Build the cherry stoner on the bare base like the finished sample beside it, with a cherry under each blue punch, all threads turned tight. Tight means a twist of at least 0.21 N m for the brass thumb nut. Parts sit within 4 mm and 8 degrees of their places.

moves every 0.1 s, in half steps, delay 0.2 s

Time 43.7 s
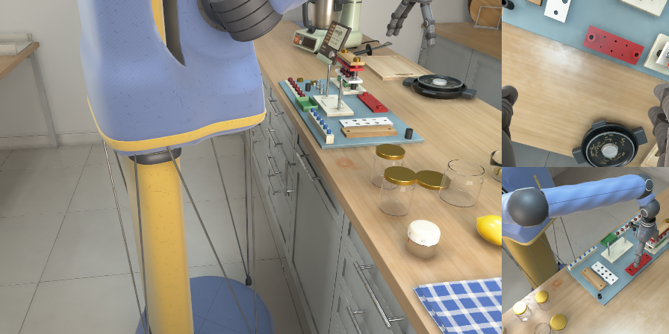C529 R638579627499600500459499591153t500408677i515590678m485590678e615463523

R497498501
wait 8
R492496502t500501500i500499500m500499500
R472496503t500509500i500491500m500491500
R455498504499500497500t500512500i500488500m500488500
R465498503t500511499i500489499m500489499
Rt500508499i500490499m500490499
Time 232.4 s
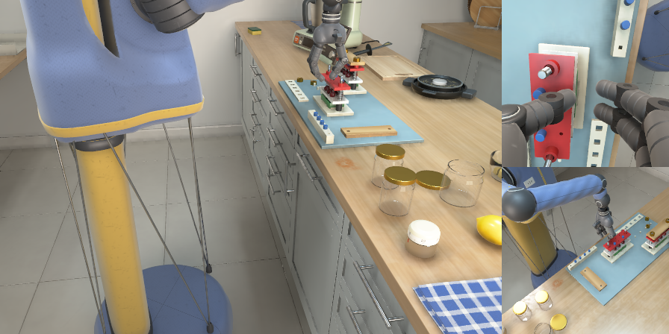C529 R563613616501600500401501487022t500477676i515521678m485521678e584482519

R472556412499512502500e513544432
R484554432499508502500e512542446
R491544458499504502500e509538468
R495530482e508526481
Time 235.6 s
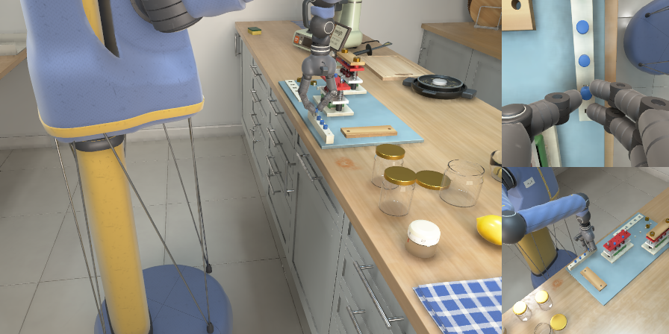C529 R556628595500600500400500496006t500485675i515514678m485512677e587493504

R523440541498486499500
R539436564498480499500e489460536
R546434580500474500500e487458546
R548436584500470500500e487462553
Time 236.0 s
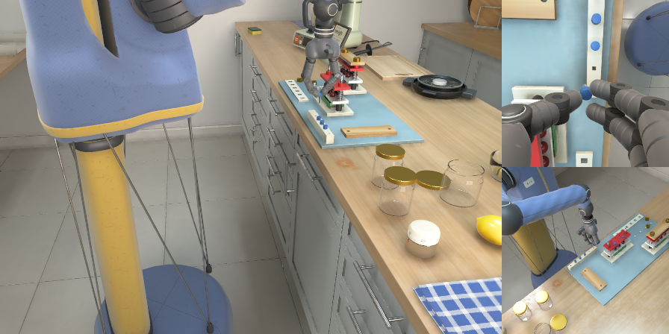C529 R560616601500600500401500488006t500485675i515514678m485512677e585486506

R550440585498470499500e488468559
R553448590500470500500e488474566
R551464586501470498500
R538494566501478498500
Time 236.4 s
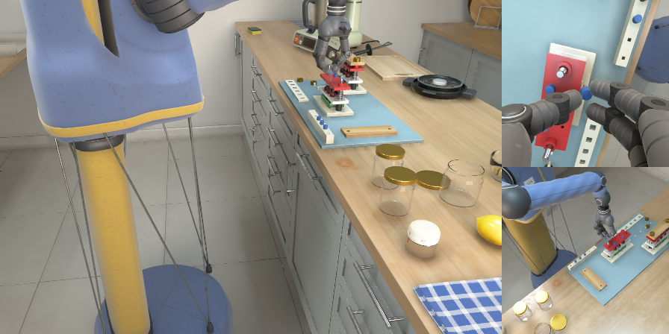C529 R573602622499600500407499464006t500485675i515514678m485512677e581476522

R523520541501486498500
R510524518
R501514506501498498500t500502500
R496504499
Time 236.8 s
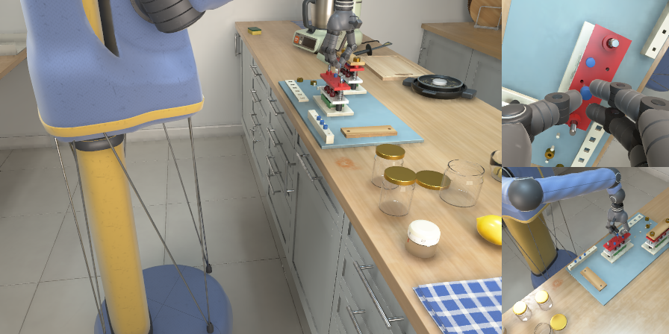C529 R580604633499600500412499453006t500485675i515514678m485512677e581477531

hold
Ri500496499m500499500
hold
R496500502
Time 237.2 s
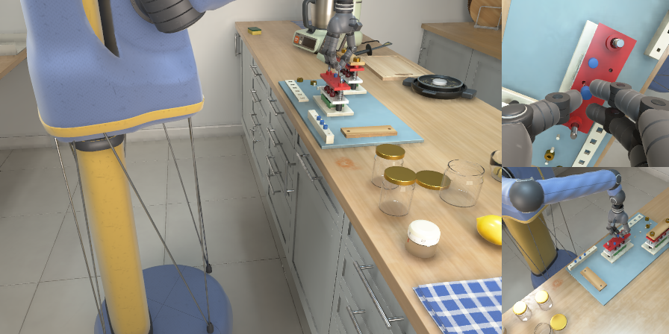C529 R579605633500600500412500452006t500485676i515514678m485511677e581478532

R498508503t500503499
R498514503m500499500
R498514503
R497512501
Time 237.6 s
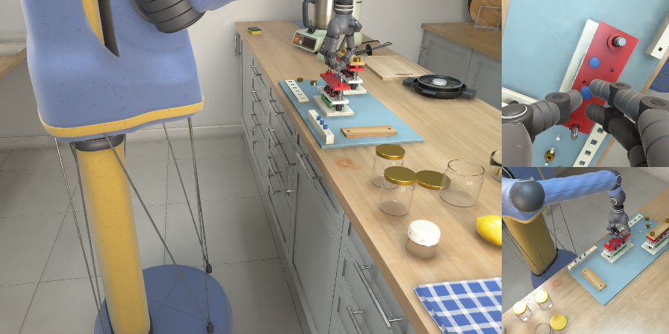C529 R580607633500600500412500452005t500485676i515514678m485511677e582479532

R497512501
R499514502
R499518502
R499518502
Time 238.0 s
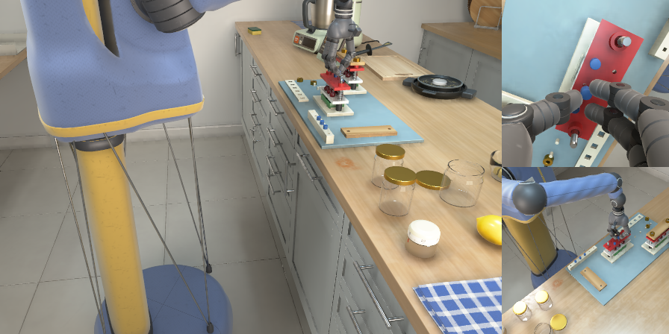C529 R580610633500600500412500453004t500485676i515514678m485510677e583481533

hold
R496500502
hold
hold
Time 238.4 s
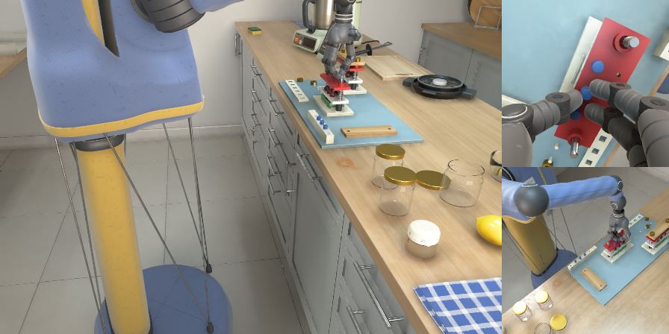C529 R580613633500600500412500453004t500485676i515514678m485510677e583483534

R497498501t500502499
R497500501t500501500i500499500
Rt500499500i500501500m500501500
R497496501t500498500i500502500m500503500
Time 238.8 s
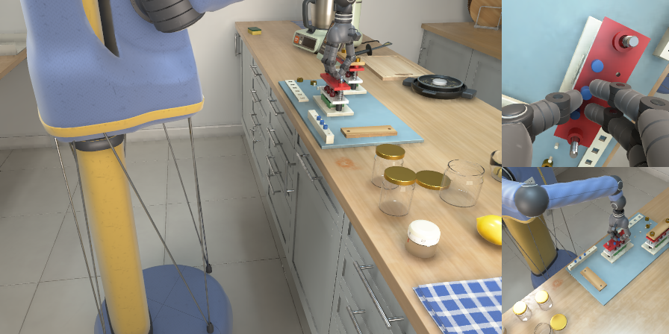C529 R580613633500600500412500453005t500485676i515514678m485510677e583483534

Rt500498500e498496503
Ri500501500m500502500
Ri500501500m500502500
Ri500501500m500503501
